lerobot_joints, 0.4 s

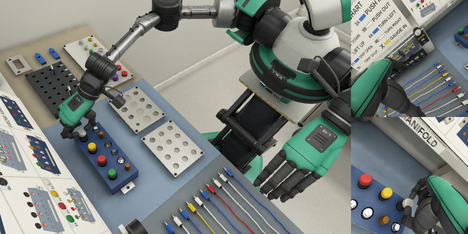R joints 94 40 -86 65 70 -58 29, 704 -260 86, -1 0 -100, 100 1 -1, 8, tips 18 31 106, 18 63 108, 7 45 63, -11 43 56, -22 42 51. L joints 104 55 -61 116 76 -100 55, 475 181 296, 0 0 -100, -100 0 0, 96, tips 15 12 123, 21 -106 124, 4 -106 125, -13 -107 122, -28 -104 102. Torso joints 235. Base. Camera 814 157 727, -47 -37 -80, -74 66 13
{"right_j1.pos": 94.3, "right_j2.pos": 40.0, "right_j3.pos": -85.9, "right_j4.pos": 64.9, "right_j5.pos": 69.8, "right_j6.pos": -57.8, "right_j7.pos": 29.4, "right_grip.pos": 9, "right_thumb_x.pos": 18.4, "right_thumb_y.pos": 30.6, "right_thumb_z.pos": 106.3, "right_index_x.pos": 17.8, "right_index_y.pos": 62.6, "right_index_z.pos": 107.9, "right_middle_x.pos": 6.5, "right_middle_y.pos": 45.1, "right_middle_z.pos": 63.0, "right_ring_x.pos": -10.5, "right_ring_y.pos": 42.6, "right_ring_z.pos": 55.8, "right_little_x.pos": -22.2, "right_little_y.pos": 41.8, "right_little_z.pos": 50.7, "left_j1.pos": 103.7, "left_j2.pos": 55.2, "left_j3.pos": -60.8, "left_j4.pos": 116.2, "left_j5.pos": 75.7, "left_j6.pos": -100.1, "left_j7.pos": 55.3, "left_grip.pos": 100, "left_thumb_x.pos": 15.1, "left_thumb_y.pos": 12.0, "left_thumb_z.pos": 123.1, "left_index_x.pos": 21.1, "left_index_y.pos": -105.7, "left_index_z.pos": 124.2, "left_middle_x.pos": 4.0, "left_middle_y.pos": -106.2, "left_middle_z.pos": 125.3, "left_ring_x.pos": -12.5, "left_ring_y.pos": -106.9, "left_ring_z.pos": 121.5, "left_little_x.pos": -28.1, "left_little_y.pos": -104.4, "left_little_z.pos": 102.2, "t1.pos": 235.4, "forward.pos": 0.0, "left.pos": 0.0, "turn_left.pos": 0.0}

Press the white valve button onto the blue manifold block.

{"right_j1.pos": 94.2, "right_j2.pos": 40.3, "right_j3.pos": -86.2, "right_j4.pos": 65.6, "right_j5.pos": 69.0, "right_j6.pos": -57.5, "right_j7.pos": 29.8, "right_grip.pos": 0, "right_thumb_x.pos": 17.7, "right_thumb_y.pos": 34.6, "right_thumb_z.pos": 104.2, "right_index_x.pos": 19.1, "right_index_y.pos": 55.5, "right_index_z.pos": 104.7, "right_middle_x.pos": 6.5, "right_middle_y.pos": 45.1, "right_middle_z.pos": 62.9, "right_ring_x.pos": -10.8, "right_ring_y.pos": 42.8, "right_ring_z.pos": 55.6, "right_little_x.pos": -21.6, "right_little_y.pos": 41.9, "right_little_z.pos": 51.0, "left_j1.pos": 103.7, "left_j2.pos": 55.2, "left_j3.pos": -60.8, "left_j4.pos": 116.2, "left_j5.pos": 75.7, "left_j6.pos": -100.1, "left_j7.pos": 55.3, "left_grip.pos": 100, "left_thumb_x.pos": 15.0, "left_thumb_y.pos": 12.0, "left_thumb_z.pos": 123.1, "left_index_x.pos": 21.1, "left_index_y.pos": -105.6, "left_index_z.pos": 124.2, "left_middle_x.pos": 4.0, "left_middle_y.pos": -106.2, "left_middle_z.pos": 125.3, "left_ring_x.pos": -12.6, "left_ring_y.pos": -106.9, "left_ring_z.pos": 121.5, "left_little_x.pos": -28.1, "left_little_y.pos": -104.4, "left_little_z.pos": 102.2, "t1.pos": 235.4, "forward.pos": -0.1, "left.pos": 0.0, "turn_left.pos": 0.0}
